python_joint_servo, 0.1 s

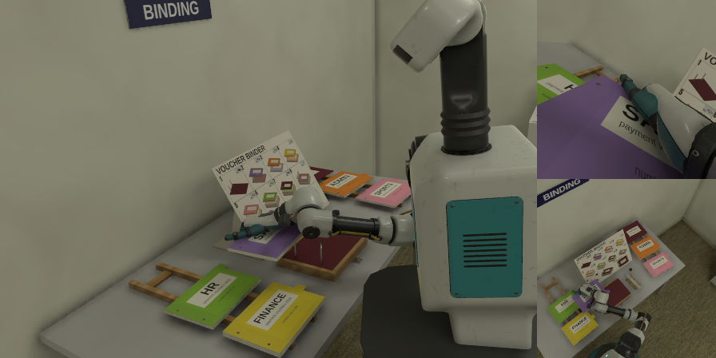R joints -4 39 120 17 -50 38, 498 -352 68, 38 11 -92, 92 -19 36, 0, tips 65 96 79, 22 44 67, 5 44 63, -12 43 59, -30 48 56. Torso joints 282. Base. Camera 140 688 696, 24 -90 -36, -97 -22 -9
arm.servo_j([-0.066, 0.679, 2.096, 0.291, -0.871, 0.661])
arm.gripper.move(0.000)
arm.move_thumb(0.065, 0.096, 0.079)
arm.move_index(0.022, 0.044, 0.067)
arm.move_middle(0.005, 0.044, 0.063)
arm.move_ring(-0.012, 0.043, 0.059)
arm.move_little(-0.030, 0.048, 0.056)
torso.move(0.282)
base.move(0.000, 0.000, 0.000)

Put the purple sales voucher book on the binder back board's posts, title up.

arm.servo_j([-0.062, 0.679, 2.098, 0.296, -0.882, 0.658])
arm.move_thumb(0.064, 0.095, 0.079)
arm.move_index(0.022, 0.045, 0.064)
arm.move_middle(0.005, 0.045, 0.059)
arm.move_ring(-0.012, 0.045, 0.056)
base.move(-0.027, -0.030, 0.000)
